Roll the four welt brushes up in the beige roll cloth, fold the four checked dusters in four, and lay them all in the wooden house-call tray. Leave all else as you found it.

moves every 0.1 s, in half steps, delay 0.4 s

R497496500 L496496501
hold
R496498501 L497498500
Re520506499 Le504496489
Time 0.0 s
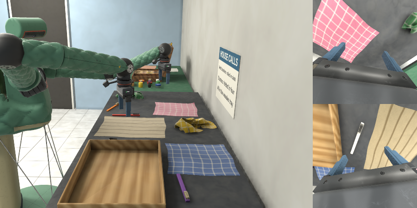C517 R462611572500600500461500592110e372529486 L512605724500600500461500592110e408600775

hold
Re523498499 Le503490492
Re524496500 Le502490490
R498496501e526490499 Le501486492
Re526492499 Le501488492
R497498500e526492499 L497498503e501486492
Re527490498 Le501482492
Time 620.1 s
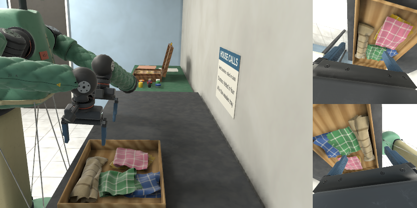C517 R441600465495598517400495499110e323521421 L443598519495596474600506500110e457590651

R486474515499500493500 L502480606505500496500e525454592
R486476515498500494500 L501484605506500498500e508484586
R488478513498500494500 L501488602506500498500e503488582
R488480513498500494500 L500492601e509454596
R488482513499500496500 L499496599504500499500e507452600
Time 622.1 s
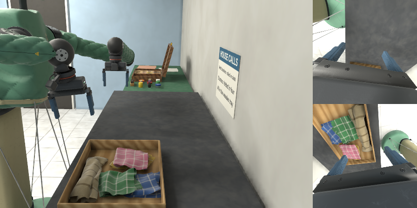C517 R430582478513599511401513499110e306514425 L444591629500599488600500500110e440569757

R495496504 L499498520
L499498508
hold
L497498503
hold
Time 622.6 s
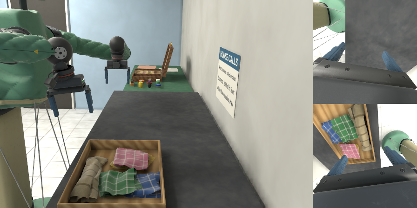C517 R429581480513599511401514499110e306514425 L444591641500599489600500500110e431566768

hold
hold
R497496503
hold
R497496503
hold
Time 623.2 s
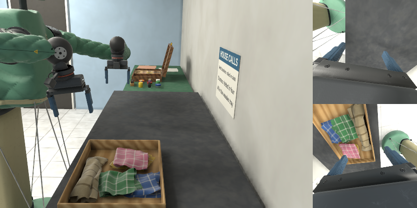C517 R429581480513599511401514499110e306514425 L444591641500599490600500500110e431566768

hold
hold
hold
hold
hold
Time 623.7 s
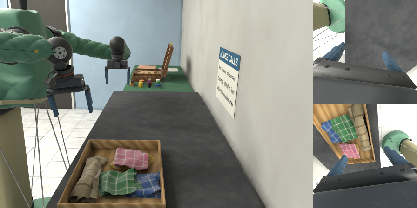C517 R429581480513599511401514499110e305514425 L444591641500599490600500500110e431566768

done
